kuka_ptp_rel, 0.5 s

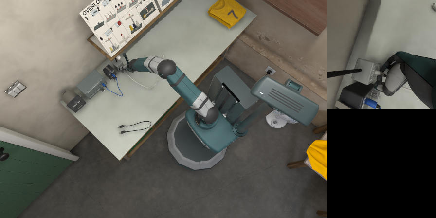R joints 75 51 89 10 120, 252 -656 39, 67 -50 -55, -68 -12 -72, 5, tips 18 32 107, 18 60 109, 6 45 64. Torso joints 612. Base. Camera 471 176 1583, -17 -26 -95, -80 60 -2

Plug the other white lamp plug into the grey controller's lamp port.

PTP_REL {A1 0.20, A2 -0.17, A3 0.19, A4 -0.01, A5 -0.17}
GRIP(13.4)
SET_thumb({thumb_x -1.1, thumb_y -2.1, thumb_z -1.3})
SET_index({index_x -1.0, index_y 5.4, index_z -1.2})
SET_middle({middle_x 0.0, middle_y -1.1, middle_z 9.0})
